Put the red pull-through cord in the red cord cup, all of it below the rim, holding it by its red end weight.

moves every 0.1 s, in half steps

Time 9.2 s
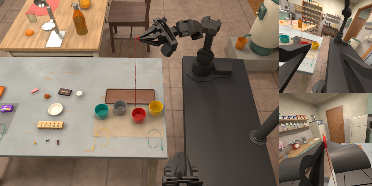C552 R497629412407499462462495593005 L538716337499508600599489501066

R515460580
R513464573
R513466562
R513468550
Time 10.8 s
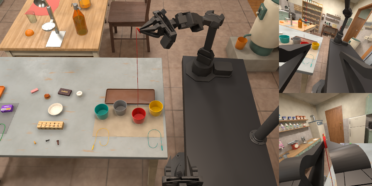C552 R497628421407499462462496593005 L538716337499508600599489501066

hold
hold
hold
hold
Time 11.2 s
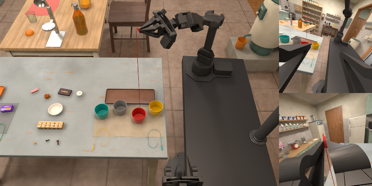C552 R497628421407499462462496593005 L538716337499508600599489501066

hold
hold
hold
hold
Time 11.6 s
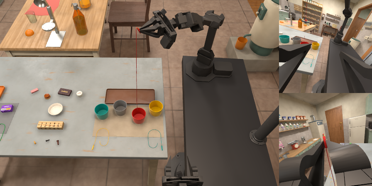C552 R497628421407499462462496593005 L538716337499508600599489501066

hold
hold
hold
hold
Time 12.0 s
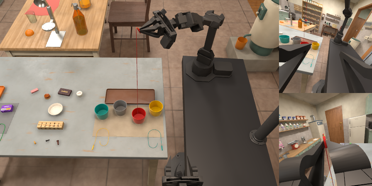C552 R497628421407499462462496593005 L538716337499508600599489501066

hold
hold
hold
hold
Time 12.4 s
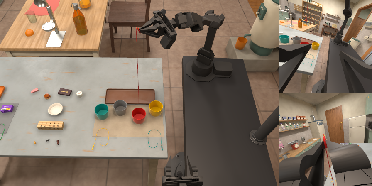C552 R497628421407499462462496593005 L538716337499508600599489501066

hold
hold
R512482524497500503500
R514498526496502499500
R511520528498504493500
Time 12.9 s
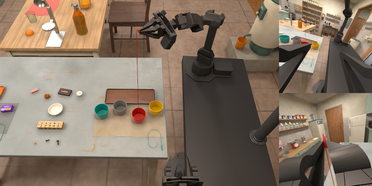C552 R498631422407501462462496593005 L538716337499508600599489501066

R509540527500504489500
R510560525501506485500
R509576522503508482500
R509590522504508478500
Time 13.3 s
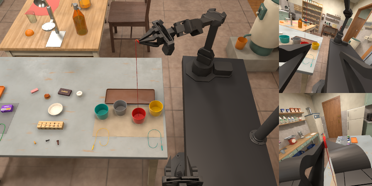C552 R497645423407512466465497594005 L538716337499508600599489501066

R509600521505508474500
R511606517504508474500
R510606514504508474500
R509606510504506474500
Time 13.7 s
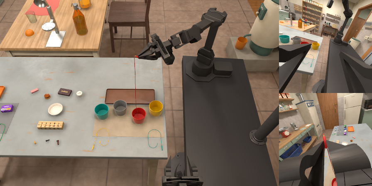C552 R497666424409529471469498595005 L538716337499508600599489501066

R508604507504506474500
R507606505504506474500
R505612504504508472500
R502622501505508470500
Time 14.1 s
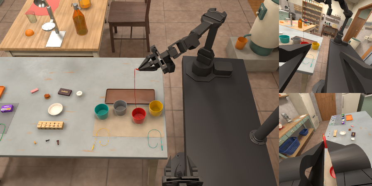C552 R498684424414544475472499596005 L538716337499508600599489501066

R500626500507508471500
R497626501507508471500
R496626505507510471500
R495624507507510471500
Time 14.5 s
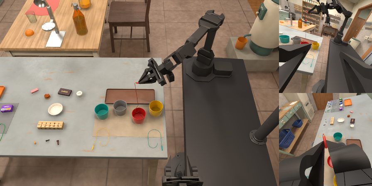C552 R498706424422559481476499597005 L538716337499508600599489501066

R496622505507510471500
R497622503505510470500
R497622501505510470500
R497624503505510470500
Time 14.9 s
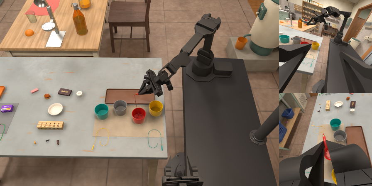C552 R498726423432573487480498598005 L538716337499508600599489501066

R496622505507510471500
R496620505506508472500
R494614504506508472500
R495602502505506476500
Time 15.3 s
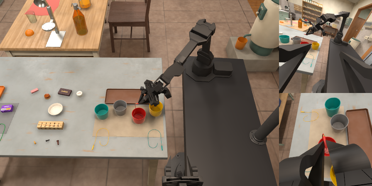C552 R499748424445583494484496599005 L538716337499508600599489501066

R493584502503506480500
R492558499501506485500
R489536496499504491500
R489514496498502495500
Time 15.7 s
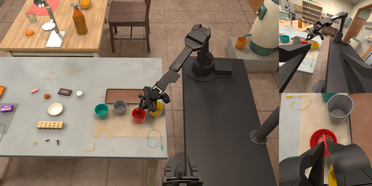C552 R499760425454589498486495599005 L538716337499508600599489501066

hold
hold
hold
hold
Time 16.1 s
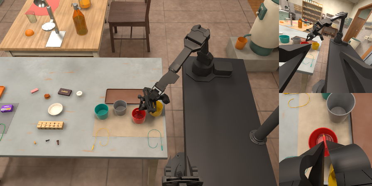C552 R499762424455589498486495599005 L538716337499508600599489501066

R485486494497502497500
R481494493500502489500
R478504490500504478500
R475514486501504468500
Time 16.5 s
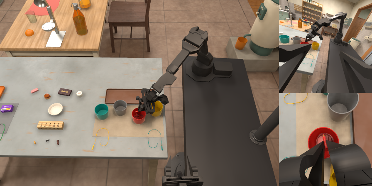C552 R498764424463593500486495599005 L538716337499508600599489501066

R476526485501504462500
R476532485502504460500
R478534485500504466500
R482530487498504476500
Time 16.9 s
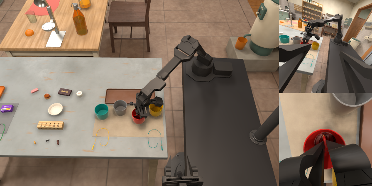C552 R496772422484599503486495599005 L538716337499508600599489501066

R483522489497504486500
R486514491
R486502493496500499500
hold
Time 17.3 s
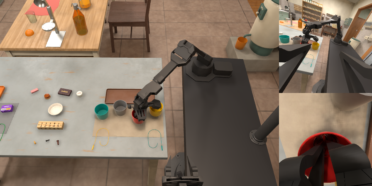C552 R496777421490599504487495599005 L538716337499508600599489501066

hold
R486480497
hold
R486480497496502505510
R486480497496500505507
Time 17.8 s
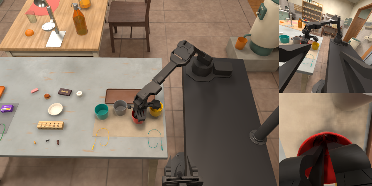C552 R496777421491600503486495599014 L538716337499508600599489501066

hold
hold
R488478498
R488468498
